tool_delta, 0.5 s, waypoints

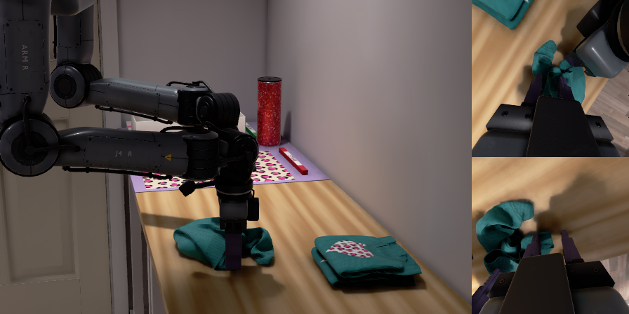R -1 566 1259, 0 100 0, -2 0 -100, 43. L 7 515 1362, 19 91 -37, -83 -5 -56, 34. Base. Camera 595, 0 28 96, 100 -1 0

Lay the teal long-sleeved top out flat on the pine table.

R499497518500500500500 L500500512500500500500 B500500500
